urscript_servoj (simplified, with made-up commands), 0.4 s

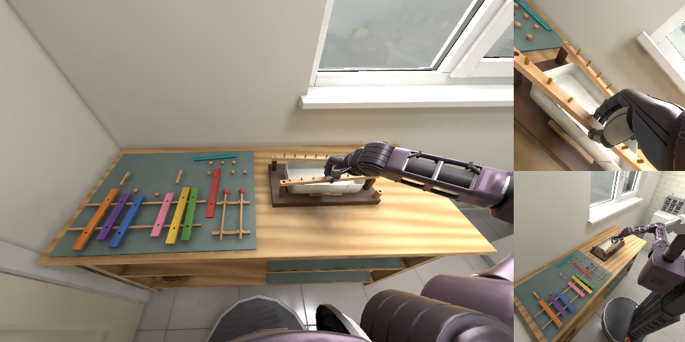R joints 109 86 -122 122 54 -54 55, 439 -346 109, 0 -2 -100, 99 -11 0, 11, tips 12 27 104, 19 51 105, 5 51 105, -8 36 47, -18 35 43. Torso joints 610. Base. Head -13 47. Camera 128 -21 551, 66 -15 -73, -22 -97 0
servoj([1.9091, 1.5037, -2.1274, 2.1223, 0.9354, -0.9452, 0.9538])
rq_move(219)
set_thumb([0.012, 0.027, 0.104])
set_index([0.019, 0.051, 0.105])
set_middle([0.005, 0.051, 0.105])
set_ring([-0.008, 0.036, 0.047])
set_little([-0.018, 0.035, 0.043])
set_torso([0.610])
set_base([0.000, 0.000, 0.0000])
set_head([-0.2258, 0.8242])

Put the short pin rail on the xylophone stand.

servoj([1.8950, 1.5000, -2.1339, 2.1191, 0.9171, -0.9308, 0.9681])
rq_move(255)
set_thumb([0.013, 0.040, 0.100])
set_index([0.018, 0.044, 0.102])
set_middle([0.005, 0.045, 0.103])
set_base([0.000, 0.000, 0.0001])
set_head([-0.2246, 0.8242])
